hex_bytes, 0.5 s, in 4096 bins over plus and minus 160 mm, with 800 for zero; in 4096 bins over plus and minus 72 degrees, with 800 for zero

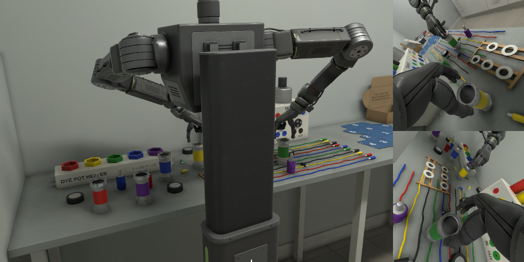R 353 402 1322, 0 100 0, -99 0 13, 62, tips 13 2 105, 20 77 105, 5 77 105, -9 33 55, -18 33 50. L -11 400 1321, 0 100 0, -99 0 -13, 62, tips 13 -2 105, 20 -77 105, 5 -77 105, -8 -34 55, -18 -33 50. Base. Camera 528, -1 27 96, 100 4 0

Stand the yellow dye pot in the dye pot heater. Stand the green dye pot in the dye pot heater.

7FE8058EC8008008003B58008008008008008008008008008008008008008008008057F98EC8007F57FF39D800800800800800800800800800800800800800800800800800800
